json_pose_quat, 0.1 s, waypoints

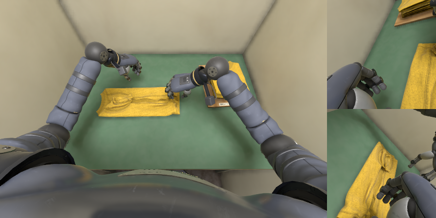R 458 -9 918, 14 3 -99, -9 100 2, 32, tips 15 23 124, 21 70 125, 4 70 125, -13 70 122, -28 72 109. L 546 210 917, 0 0 -100, -82 57 0, 33, tips 15 -23 124, 21 -71 125, 4 -71 125, -12 -72 122, -28 -74 109. Base. Head 7 63. Camera 112 8 1468, 45 6 -89, 13 -99 0
{"right": {"position": [0.458, -0.009, 0.918], "rotation": [0.070, -0.043, 0.997, 0.011], "gripper": 0.032, "thumb": [0.015, 0.023, 0.124], "index": [0.021, 0.070, 0.125], "middle": [0.004, 0.070, 0.125], "ring": [-0.013, 0.070, 0.122], "little": [-0.028, 0.072, 0.109]}, "left": {"position": [0.546, 0.210, 0.917], "rotation": [0.000, 0.464, -0.886, 0.000], "gripper": 0.033, "thumb": [0.015, -0.023, 0.124], "index": [0.021, -0.071, 0.125], "middle": [0.004, -0.071, 0.125], "ring": [-0.012, -0.072, 0.122], "little": [-0.028, -0.074, 0.109]}, "base": [0.000, 0.000, 0.000], "head": [0.131, 1.103]}

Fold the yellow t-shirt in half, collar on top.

{"right": {"position": [0.458, -0.009, 0.884], "rotation": [0.071, -0.043, 0.997, 0.011], "ring": [-0.013, 0.071, 0.122], "little": [-0.028, 0.073, 0.109]}, "left": {"position": [0.546, 0.210, 0.883], "rotation": [-0.002, 0.467, -0.884, 0.001], "little": [-0.027, -0.074, 0.109]}, "head": [0.121, 1.102]}
